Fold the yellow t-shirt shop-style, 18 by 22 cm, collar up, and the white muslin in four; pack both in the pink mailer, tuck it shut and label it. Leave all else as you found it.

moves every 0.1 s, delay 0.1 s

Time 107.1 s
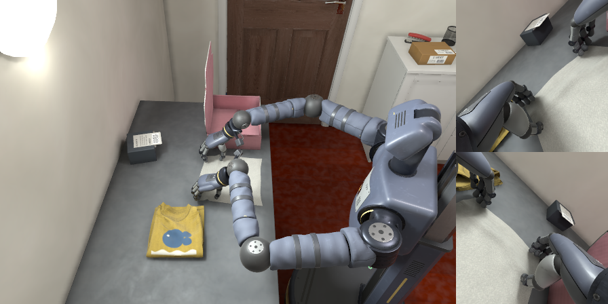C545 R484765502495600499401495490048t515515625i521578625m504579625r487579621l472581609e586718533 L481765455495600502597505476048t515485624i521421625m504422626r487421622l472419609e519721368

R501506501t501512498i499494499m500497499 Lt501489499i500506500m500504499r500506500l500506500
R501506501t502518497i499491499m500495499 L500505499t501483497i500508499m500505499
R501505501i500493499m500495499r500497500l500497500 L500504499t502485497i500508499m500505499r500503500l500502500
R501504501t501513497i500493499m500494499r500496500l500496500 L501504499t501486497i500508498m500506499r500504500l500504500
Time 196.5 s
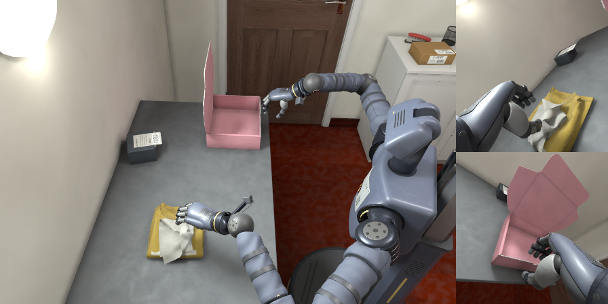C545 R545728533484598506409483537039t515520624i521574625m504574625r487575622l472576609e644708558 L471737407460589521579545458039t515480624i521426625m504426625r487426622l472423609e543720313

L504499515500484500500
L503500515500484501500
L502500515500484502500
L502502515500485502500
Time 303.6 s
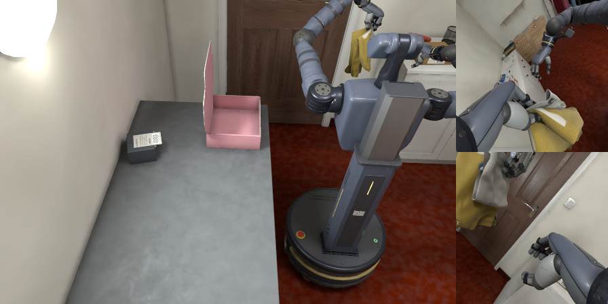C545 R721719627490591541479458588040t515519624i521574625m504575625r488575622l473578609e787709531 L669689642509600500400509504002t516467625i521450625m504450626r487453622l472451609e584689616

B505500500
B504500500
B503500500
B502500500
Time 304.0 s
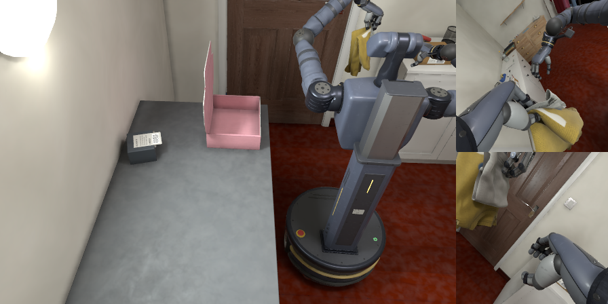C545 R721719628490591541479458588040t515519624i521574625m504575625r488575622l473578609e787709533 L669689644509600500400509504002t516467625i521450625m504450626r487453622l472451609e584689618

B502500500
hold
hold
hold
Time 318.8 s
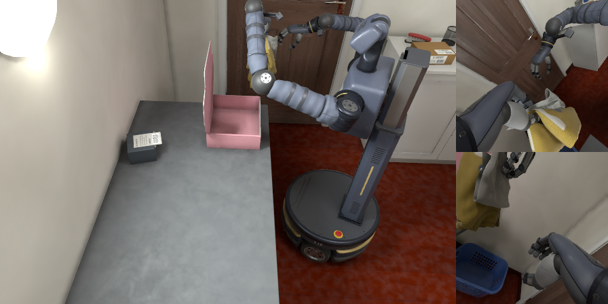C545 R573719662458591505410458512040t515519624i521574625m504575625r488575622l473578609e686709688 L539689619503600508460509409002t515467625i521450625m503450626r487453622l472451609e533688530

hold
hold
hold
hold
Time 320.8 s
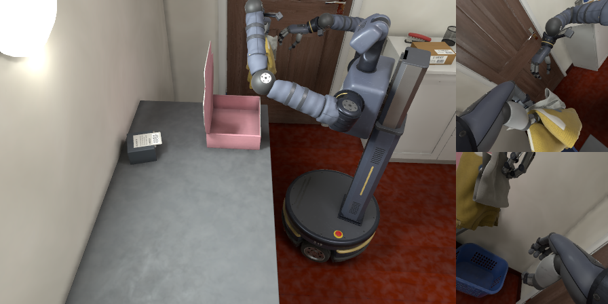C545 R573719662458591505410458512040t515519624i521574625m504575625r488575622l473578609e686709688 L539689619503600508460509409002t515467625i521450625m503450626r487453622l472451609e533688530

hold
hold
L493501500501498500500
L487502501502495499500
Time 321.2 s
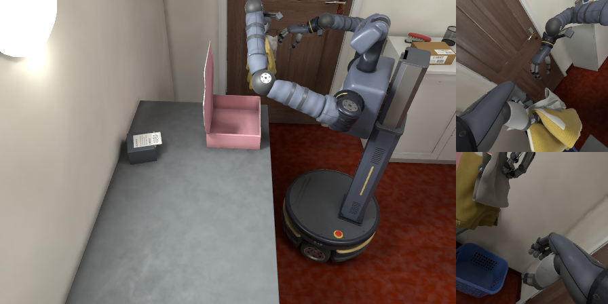C545 R573719662458591505410458512040t515519624i521574625m504575625r488575622l473578609e686709688 L539689619503600508460509409002t515467625i521450625m503450626r487453622l472451609e533688530

L484503501502494499500
L483503500502495499500
L484504500502495499500
L485505500503494499500
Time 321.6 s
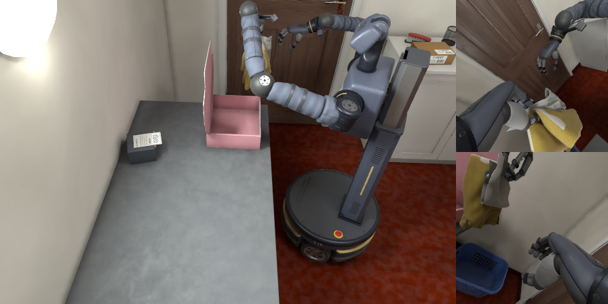C545 R573719662458591505410458512040t515519624i521574625m504575625r488575622l473578609e686709688 L532690619504599512468512406002t515467625i521450625m503450626r487453622l472451609e532690528

L485506499503494500500
L484506498503495500500
L485506499504495499500
L485507499504495499500
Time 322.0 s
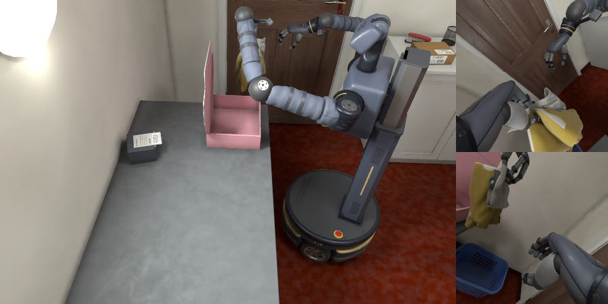C545 R573719662458591505410458512040t515519624i521574625m504575625r488575622l473578609e686709688 L525693619504599516476517404002t515467625i521450625m503450626r487453622l472451609e530693525

L486507498503495499500
L487508497504495499500
L487508497504495500500
L486509497504495500500
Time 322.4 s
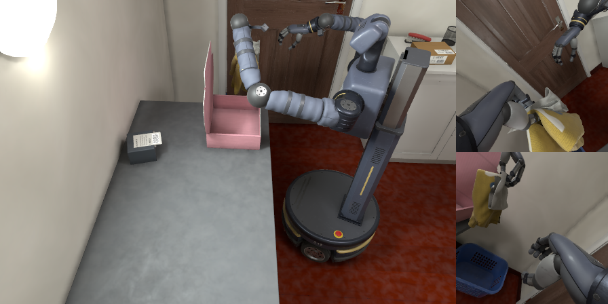C545 R573719662458591505410458512040t515519624i521574625m504575625r488575622l473578609e686709688 L519696618504597523484523404002t515467625i521450625m503450627r487453622l472451609e529697521

L486511496505495499500
L486513494505495499500e497513483
L487514492505495499500e497513482
L488514492505496500500e498515482
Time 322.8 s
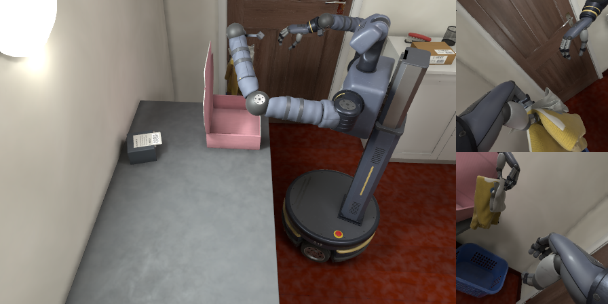C545 R573719662458591505410458512040t515519624i521574625m504575625r488575622l473578609e686709688 L513701616503595530491530405002t515467625i521450625m503449627r487453622l472451609e527702516

L490514491506497500500
L493513489506498499500
L496510487505499499500
L498508485505500500500
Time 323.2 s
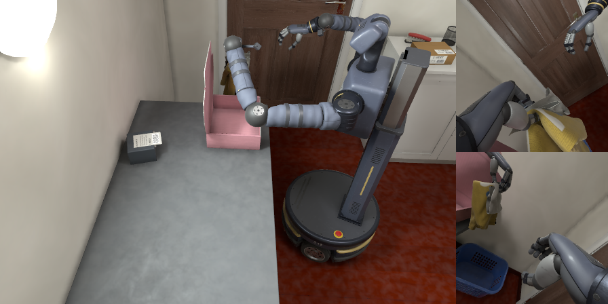C545 R573719662458591505410458512040t515519624i521574625m504575625r488575622l473578609e686709688 L509707612502592538496538408002t514467625i521450625m503449627r487453622l472451609e527710508

L499507483505500500500
L499506481505500500500
L498506479506500499500
L498506478506500499500
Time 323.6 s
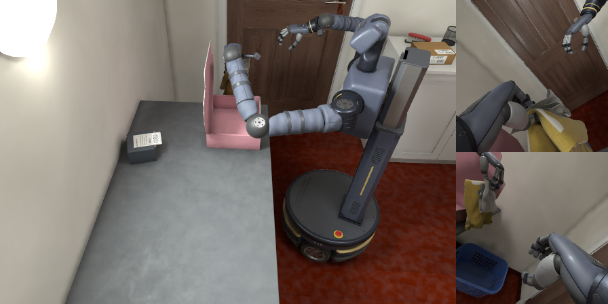C545 R573719662458591505410458512040t515519624i521574625m504575625r488575622l473578609e686709688 L508710605502589545496545411002t514467625i521450625m503449627r487453622l472451609e528716499

L499506477505500500500
L499505478505500500500
L499506479505500499500e508509475
L499506480504500499500
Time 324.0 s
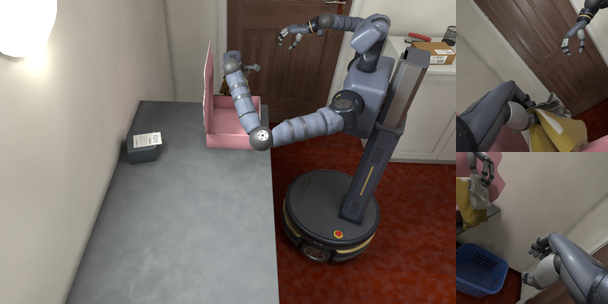C545 R573719662458591505410458512040t515519624i521574625m504575625r488575622l473578609e686709688 L508713596502585553496553415002t514467625i521450625m503449627r487453622l472451609e530722488

L499503488503500500500
hold
L500500500
hold
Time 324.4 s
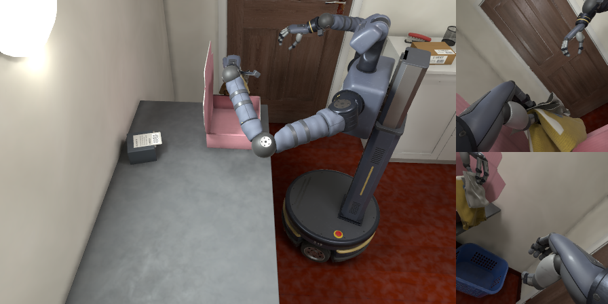C545 R573719662458591505410458512040t515519624i521574625m504575625r488575622l473578609e686709688 L507714591502583556496556417002t514467625i521450625m503449627r487453622l472451609e533725482

hold
hold
hold
hold
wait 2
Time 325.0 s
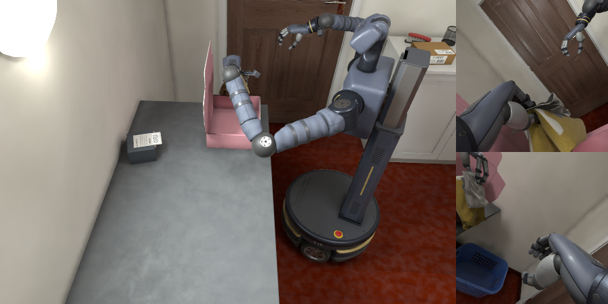C545 R573719662458591505410458512040t515519624i521574625m504575625r488575622l473578609e686709688 L507714591502583556496556417002t514467625i521450625m503449627r487453622l472451609e533725482

L500502491502500500500
L499505482504500500500
L498507478505500500500
L498507478506500499500
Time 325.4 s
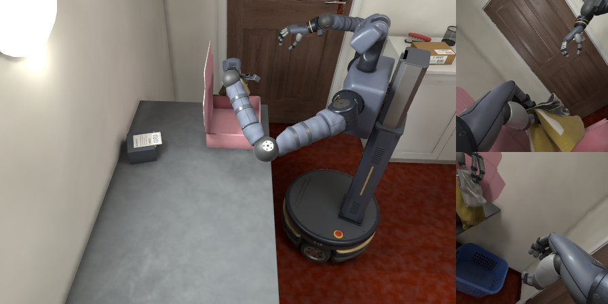C545 R573719662458591505410458512040t515519624i521574625m504575625r488575622l473578609e686709688 L507715587502581559496559419002t514467625i521450625m503449627r487453622l472451609e535726478

L499507479505500499500
L499507480505501500500
L499507481505501500500
L499509481504500499500
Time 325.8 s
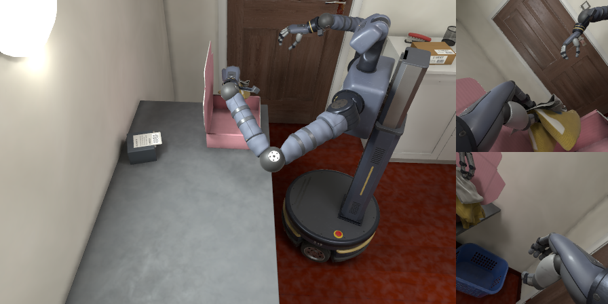C545 R573719662458591505410458512040t515519624i521574625m504575625r488575622l473578609e686709688 L507718578503576565496565424002t514467625i521450625m503449627r487453622l472451609e540731470

L499510482504500500500
L499511483504500500500
L499513484504500499500
L499515484504500499500
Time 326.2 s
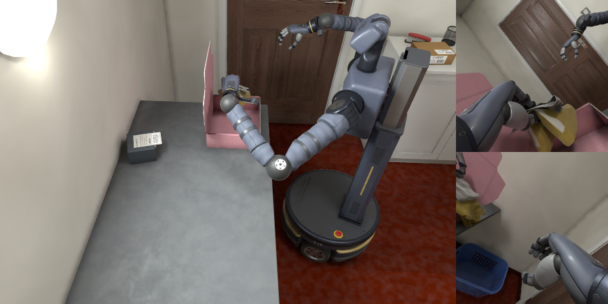C545 R573719662458591505410458512040t515519624i521574625m504575625r488575622l473578609e686709688 L506723570503571570497570429002t514467625i521450625m503449627r487453622l472451609e545735463

L499516485503500500500e513506487
L500515487503500500500e511504489
L500509492
L500504497
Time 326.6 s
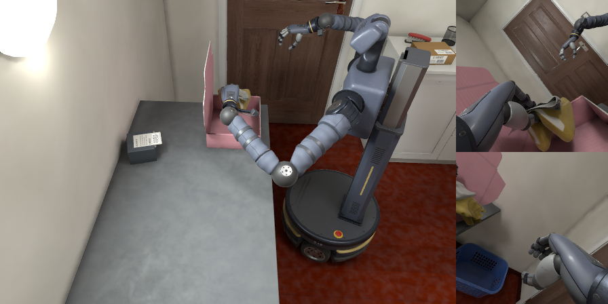C545 R573719662458591505410458511040t515519624i521574625m504575625r488575622l473578609e686709688 L506729564503568574497574432002t515467625i521450625m503449627r487453622l472451609e551738458

hold
hold
hold
hold
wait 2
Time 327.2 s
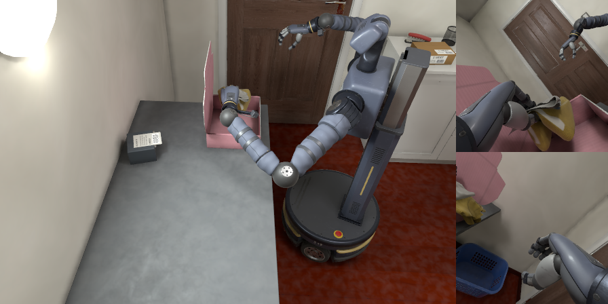C545 R573719662458591505410458512040t515519624i521574625m504575625r488575622l473578609e686709688 L506730564503568573497574432002t514467625i521450625m503449627r487453622l472451609e552738457

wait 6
R494504499500496501500
R488509498500492501500
R485512498500490501500
R484511498500489501500
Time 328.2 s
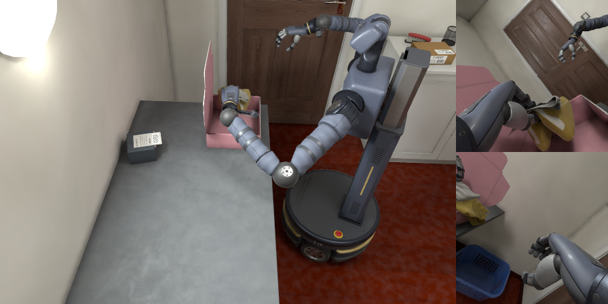C545 R569721661457590502410457504040t515519624i521574625m504575625r488575622l473578609e685709689 L506730564503568573497574432002t514467625i521450625m503449627r487453622l472451609e552738457

R484512497500489502500
R483513497500489502500
R482513497500488502500
R482514497500487502500
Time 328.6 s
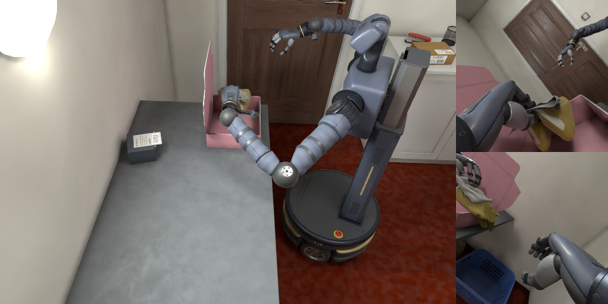C545 R562727659455589494411455489040t515519624i521574625m504575625r488575622l473578609e680711690 L506730564503568573497574432002t514467625i521450625m503449627r487453622l472451609e552738457

R481514497500487501500
R481514497500487501500
R481514497500487502500
R481515497499487502500
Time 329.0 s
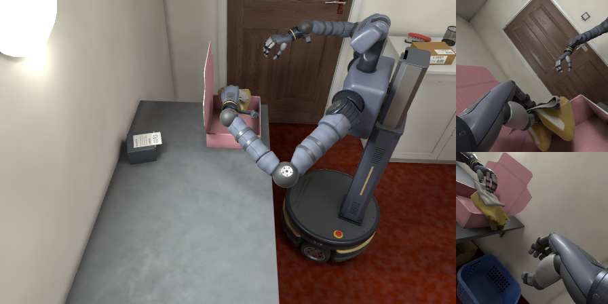C545 R554733658456588485416453471040t515519624i521574625m504575625r488575622l473578609e672713692 L506730564503568573497574432002t514467625i521450625m503449627r487453622l472451609e552738457

R480514497499487502500
R480514497500487502500
R481514497500487502500
R482514497500487501500
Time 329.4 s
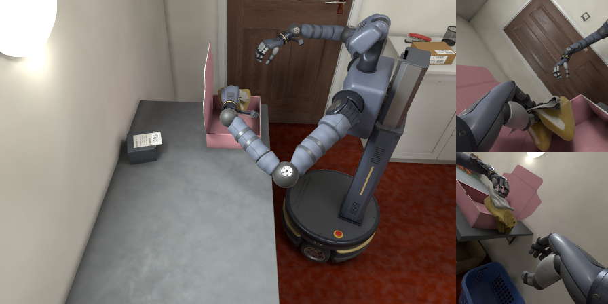C545 R545739656458587475425451456040t515519624i521574625m504575625r488575622l473578609e661719692 L506730564503568573497574432002t514467625i521450625m503449627r487453622l472451609e552738457

R482513497500488501500e472512497
R482513497499489502500e472512496
R483512497499489502500e474512495
R483511498499489501500
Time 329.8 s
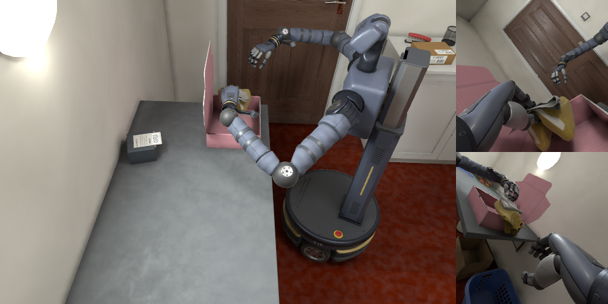C545 R537745654461586466435449444040t515519624i521574625m504575625r488575622l473578609e649725691 L506730564503568573497574432002t514467625i521450625m503449627r487453622l472451609e552738457

R484511498499490501500
R486511497499491501500
R492506498500494501500
hold
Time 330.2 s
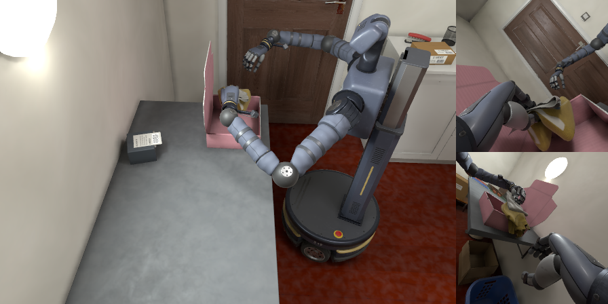C545 R531750653465585459445447436040t515519624i521574625m504575625r488575622l473578609e637730688 L506730564503568573497574432002t514467625i521450625m503449627r487453622l472451609e551738457

hold
hold
hold
hold
hold
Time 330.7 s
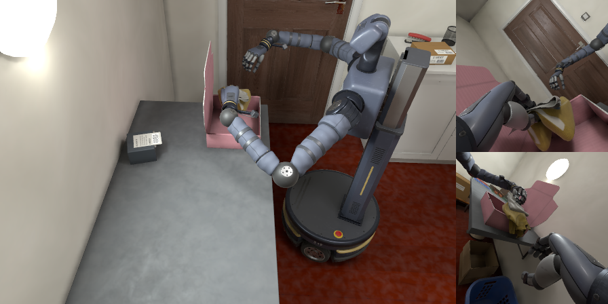C545 R530750653465585460445447435040t515519624i521574625m504575625r488575622l473578609e636730687 L506730564503568573497574432002t514467625i521450625m503449627r487453622l472451609e551738457

hold
L501494506499500500500
L501488512497500500500
L501486516495500501500
L502486517495500501500
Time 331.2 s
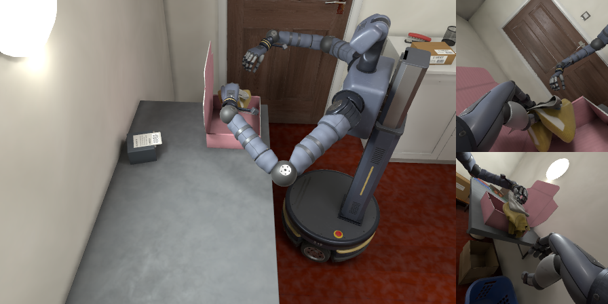C545 R531750653465585460445447435040t515519624i521574625m504575625r488575622l473578609e636730687 L506727566503569572497572431002t514467625i521450625m503449627r487453622l472451609e549737459

L502486518495500500500
L501486518495500500500
L501486519494500500500
L502487520494500501500
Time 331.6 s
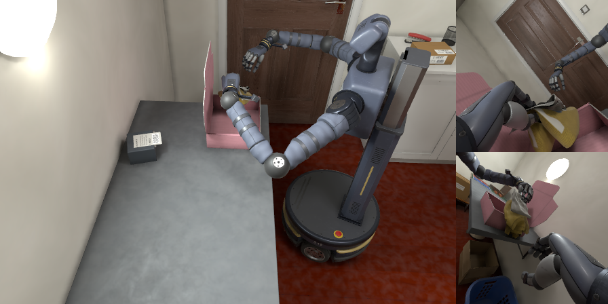C545 R531750653465585460445447435040t515519624i521574625m504575625r488575622l473578609e636730687 L507722574503575566497566425002t514467625i521450625m503449627r487453622l472451609e543733465

L502487521493500501500
L502487521493500500500
L501486522492499501500e485479523
L501486524491499501500
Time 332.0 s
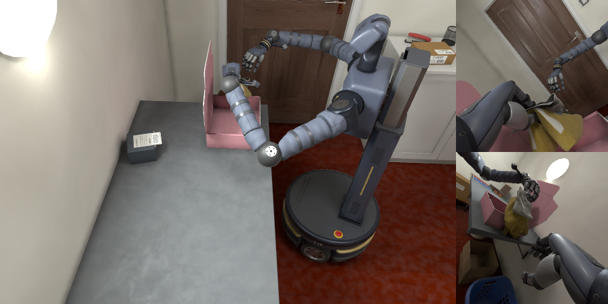C545 R531750653465585460445447435040t515519624i521574625m504575625r488575622l473578609e636730687 L507716583503581558496558419002t514467625i521450625m503449627r487453622l472451609e536728475

L502486525491500501500
L502488525491500501500
L502490525491500501500
L502492526491500500500
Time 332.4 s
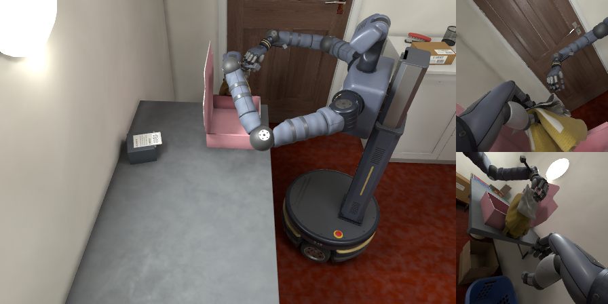C545 R531750653465585460445447435040t515519624i521574625m504575625r488575622l473578609e636730687 L508711593502589546496546411002t514467625i521450625m503449627r487453622l472451609e530719487

L502495527491500500500
L502498527492500501500
L502500528492500501500
L501500529492500501500
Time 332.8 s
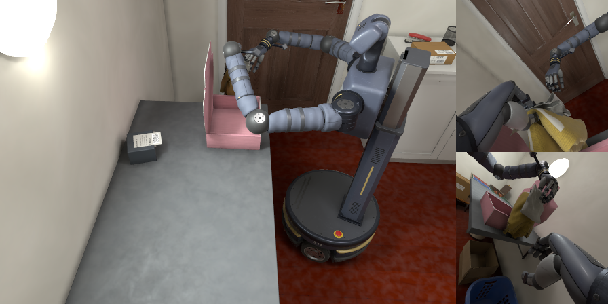C545 R531750653465585460445447435040t515519624i521574625m504575625r488575622l473578609e636730687 L508709605502594533496534406002t514467625i521450625m503449627r487453622l472451609e527711502

L502501528493500501500
L502502526493499501500e503485528
L502502524493499501500e504484528
L501503521493500501500e505488527
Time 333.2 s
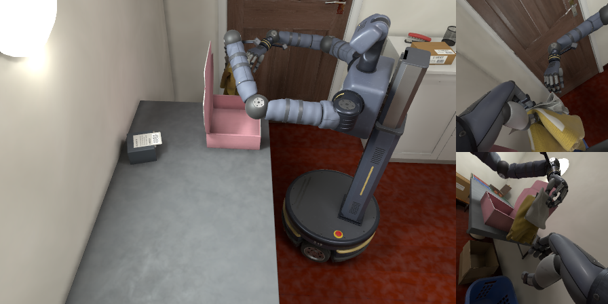C545 R531750653465585460445447435040t515519624i521574625m504575625r488575622l473578609e636730687 L509710617501598522496522403002t515467625i521450625m503450627r487453622l472451609e527705516

L501510519494500501500e504493525
L501516517495500500500
L501520513495500500500
L500521509496500501500
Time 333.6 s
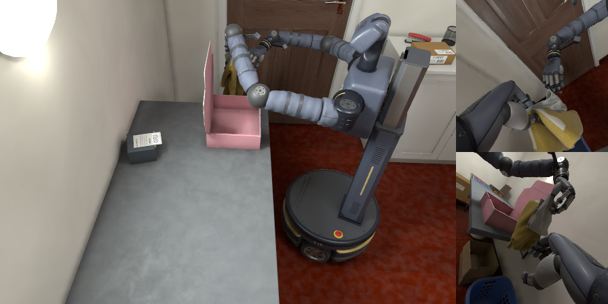C545 R531750653465585460445447435040t515519624i521574625m504575625r488575622l473578609e636730687 L509714625501599513495513401002t515467625i521450625m503450626r487453622l472451609e529701527

L501520505497500501500
L501520501
L500519500499500500500
L499517499
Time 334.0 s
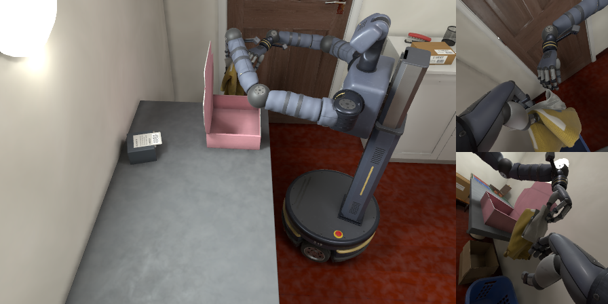C545 R531750653465585460445447435040t515519624i521574625m504575625r488575622l473578609e636730687 L509724627500600508495508400002t515467625i521450625m503450626r487453622l472451609e530705530

L500510500
L501503500
hold
hold
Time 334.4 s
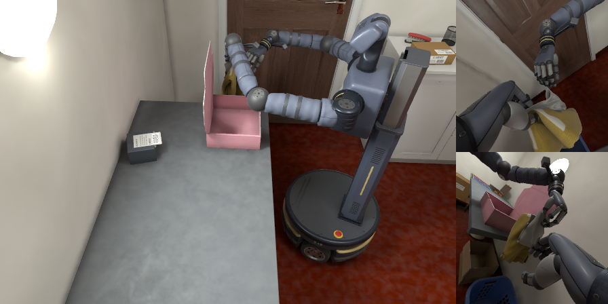C545 R530750653465585460445447435040t515519624i521574625m504575625r488575622l473578609e636730687 L509728627500600507495507400002t515467625i521450625m503450626r487453622l472451609e529708529

hold
hold
hold
hold
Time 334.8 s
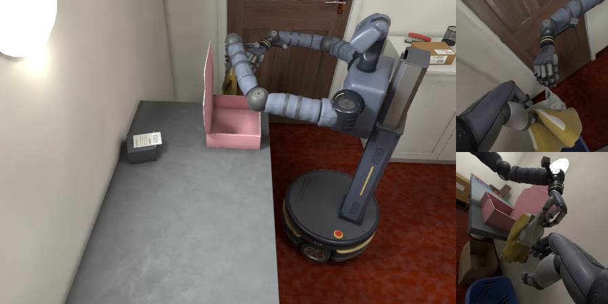C545 R531750653465585460445447435040t515519624i521574625m504575625r488575622l473578609e636730687 L509729627500600507495507400002t515467625i521450625m503450626r487453622l472451609e529708529

hold
hold
hold
hold
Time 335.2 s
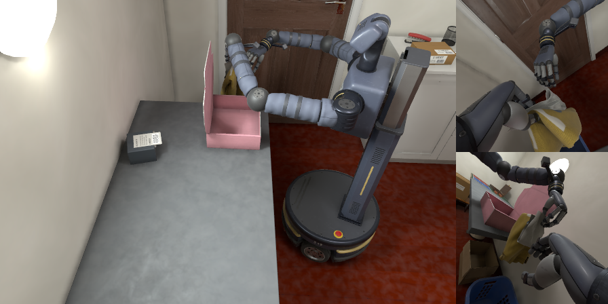C545 R531750653465585460445447435040t515519624i521574625m504575625r488575622l473578609e636730687 L509728627500600507495507400002t515467625i521450625m503450626r487453622l472451609e529708529

hold
hold
hold
hold
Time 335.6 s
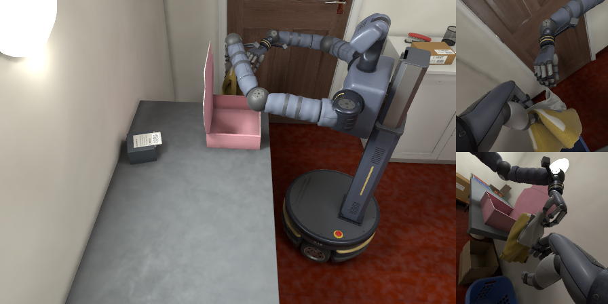C545 R531750653465585460445447435040t515519624i521574625m504575625r488575622l473578609e636730687 L509728627500600507495507400002t515467625i521450625m503450626r487453622l472451609e529708529

hold
hold
L500500499
L500503496500502500500
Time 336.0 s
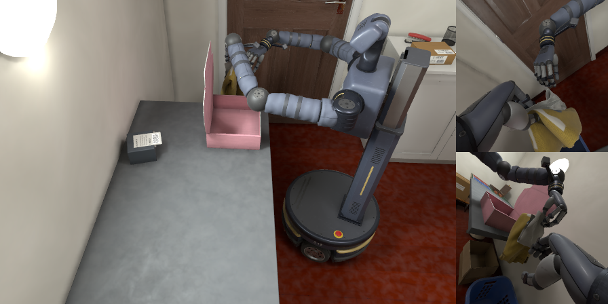C545 R531750653465585460445447435040t515519624i521574625m504575625r488575622l473578609e636730687 L509728627500600507495507400002t515467625i521450625m503450626r487453622l472451609e529708529

L499506492500504500500
L499507489500505500500
L500506489500505500500
L500506489499505500500
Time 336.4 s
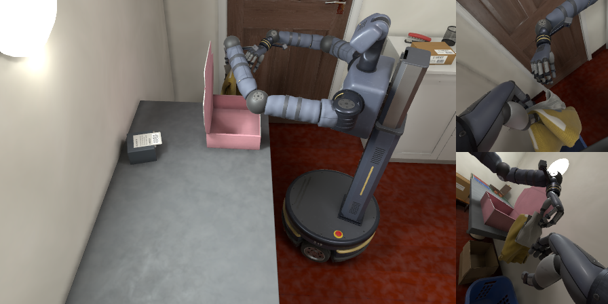C545 R531750653465585460445447435040t515519624i521574625m504575625r488575622l473578609e636730687 L509731624501600508491508401002t515467625i521450625m503450626r487453622l472451609e529710527

L499506488499504500500
L500504488500503500500e497501488
L500503487500502500500
L499501486501501499500
